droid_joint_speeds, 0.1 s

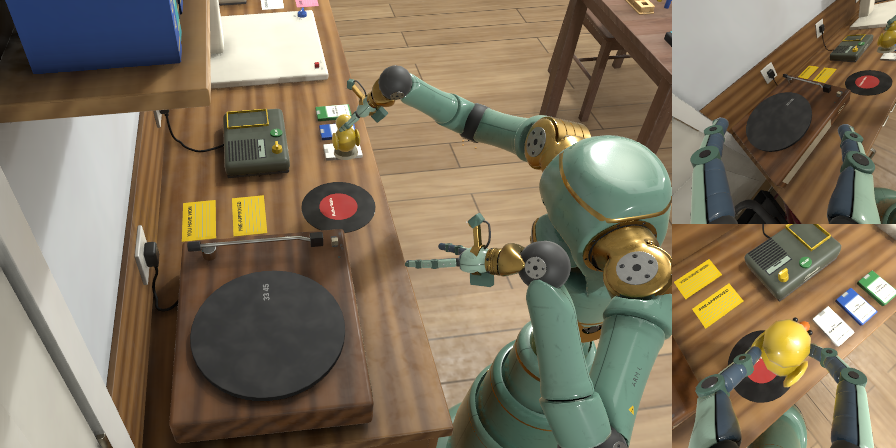R joints 22 61 11 112 40 -102 130, 392 -435 200, 49 -37 -79, -60 -80 1, 35, tips 0 -24 96, 0 22 97. L joints 64 54 -22 143 -110 76 -78, 356 97 342, 73 -57 -38, -69 -61 -39, 83, tips 0 50 96, 0 -49 97. Torso joints 398. Camera 581 717 1053, -10 -70 -71, -99 14 0

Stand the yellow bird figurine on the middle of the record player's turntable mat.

[0.49, 0.24, -0.53, 0.19, 0.36, -0.11, 0.28, 0.77, 0.000, 0.000, 0.000, 0.000, 0.000, 0.000, -0.05, 0.01, 0.00, 0.02, -0.03, -0.02, 0.00, 0.00, 0.000, 0.000, 0.000, 0.000, 0.000, 0.000, 0.009]
